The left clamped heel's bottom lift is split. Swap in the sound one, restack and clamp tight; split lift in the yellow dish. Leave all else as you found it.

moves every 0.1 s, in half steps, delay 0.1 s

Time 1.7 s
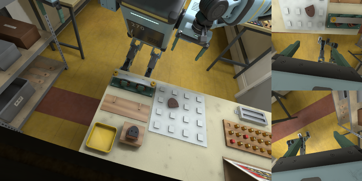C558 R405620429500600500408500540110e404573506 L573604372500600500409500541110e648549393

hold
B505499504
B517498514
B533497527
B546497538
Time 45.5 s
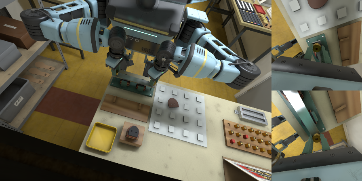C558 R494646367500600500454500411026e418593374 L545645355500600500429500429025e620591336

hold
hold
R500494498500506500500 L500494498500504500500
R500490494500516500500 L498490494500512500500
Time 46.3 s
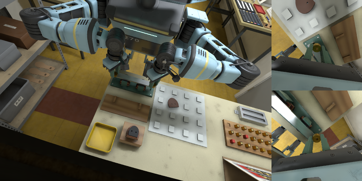C558 R493644360500600500431500427026e417592374 L543644348500600500416500446025e619591335

R481512407498556500500 L477514409500542500500
R481524405498556502500 L477522407500542500500
R481536405498554502500 L475534405500544500500
R481544411498554500500 L477544411500544500500
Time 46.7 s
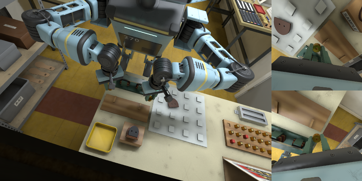C558 R489648340500600501407500462026e419593373 L538647328500600500403500475025e616595334

R484548427498554500500 L482548427500542500500e473520491
R489548445498554500500 L485548445500542500500
R496546468498552500500 L490544470498540500500
R499542488498546500500 L497542490500536500500
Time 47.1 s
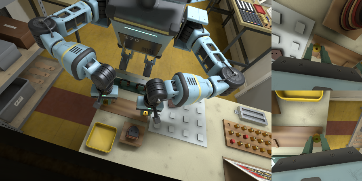C558 R486658325500600500400500502026e423599370 L534658314500600501400500507025e609600332

R500530498500530500500 L500528498500524500500
R500516500500514500500 L500516500500512502500
R500508500 L500508500
hold
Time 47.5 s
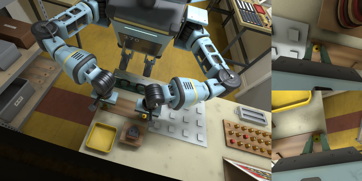C558 R486663324500600500402500522026e424603369 L534663313500600500403500522025e609603332

R500504502500500500500 L500502500
hold
hold
R500500500500500500500
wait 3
R500500500500500500520 L500502500500500498521
hold
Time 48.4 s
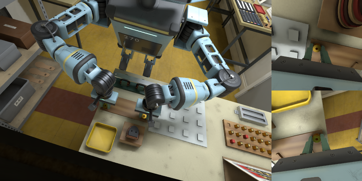C558 R486663324500600500403500523026e424603369 L534663313500600500403500522025e609603332

hold
hold
hold
R500496500500504500500 L500494500
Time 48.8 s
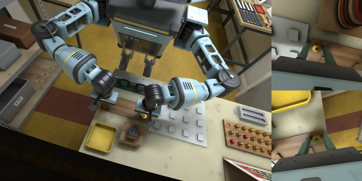C558 R486663324500600500403500523046e424603369 L534663313500600500403500522046e608604331

R500492502500512500500 L500486500
R502480504500528500500 L504474502
R506466506500546500500 L508460504
R517456517500554500500 L525450513
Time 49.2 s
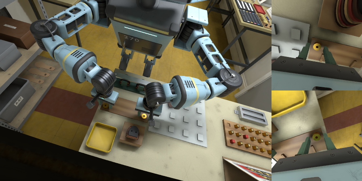C558 R486660325500600500407500538046e423602369 L534659313500600500403500522046e609602332

R532452532500556500500 L545448524500500500507
R547450547500556500500 L568446530
R557448557500558500500 L582448537
R562450563500558500500e525462489 L588458541e587478543
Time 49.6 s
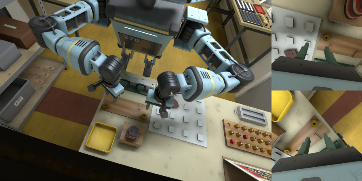C558 R494649333500600500431500572046e425597369 L546647318500600499403500522053e619597335

R562450563500558500500 L590470541502500500500
R562454565500558500500 L586482541
R562462565502558500500 L578494538502500500500
R560474563502558500500 L560498527
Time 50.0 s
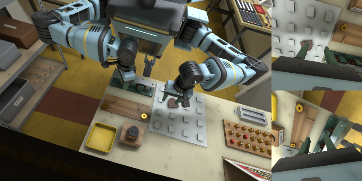C558 R507639347500600499468501595046e432589366 L565642327500600500403500523053e637595345

R557486561500556500500 L539500516
R547496549500554498500e536478492 L519502509
R534500536500552498500e528478496
R519508521500536500500 Le500494500
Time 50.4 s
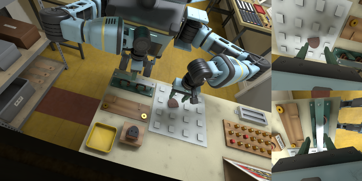C558 R519637359500600500509500600046e441583364 L573642331500600500403500523053e646596352

R508516508500518500500
R502514500
R498508500502502500500
hold
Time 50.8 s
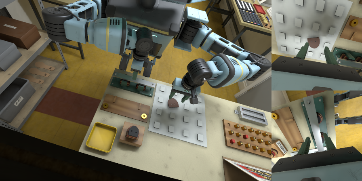C558 R520639361500600500522500598046e443582363 L572642331500600500403500522053e646595352

hold
R502510500
R502524500
R502540500
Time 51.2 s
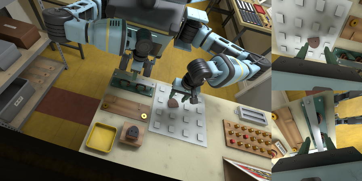C558 R520641361500600500522500598046e443583363 L572642331500600500403500522053e646595352

R500550500
R500542500
R500524500
R500510500
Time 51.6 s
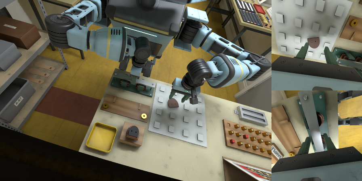C558 R521650361500600500522500598046e444588362 L572642330500600500403500522053e646595352

hold
hold
R500500500498500500474
hold
hold
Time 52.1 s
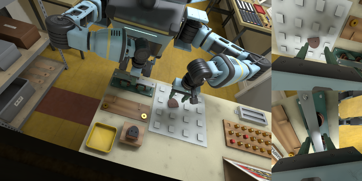C558 R520650361500600500522500598039e444589362 L572642330500600500403500522053e646595352

hold
R500496500
R500478500
R500458498
